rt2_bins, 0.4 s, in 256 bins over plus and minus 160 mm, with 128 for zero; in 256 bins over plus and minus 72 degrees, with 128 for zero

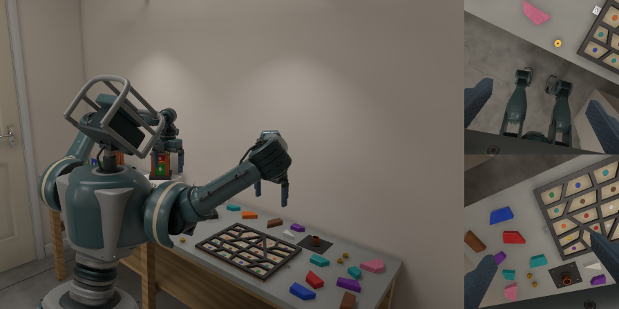R 386 -378 310, 8 -5 -100, 37 93 -2, 110. L 410 76 335, 0 0 -100, 0 -100 0, 110. Base. Camera -685 -741 764, 87 42 -26, 45 -89 4

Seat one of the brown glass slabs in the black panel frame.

0 106 74 127 131 123 97 0 128 128 128 128 128 128 0 128 128 128
